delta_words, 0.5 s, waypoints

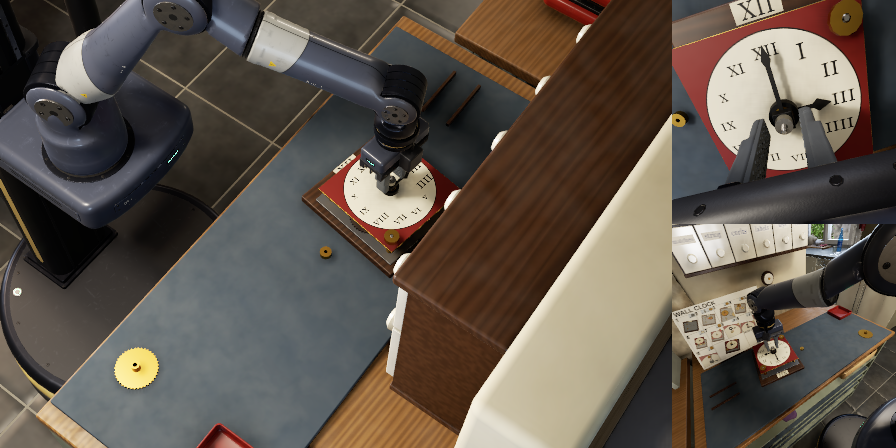R 109 1375 875, 0 100 0, 69 0 72, 30. Base. Camera 1478, 1 87 50, 100 -1 0

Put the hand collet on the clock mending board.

R right 0 close 20 B500500500
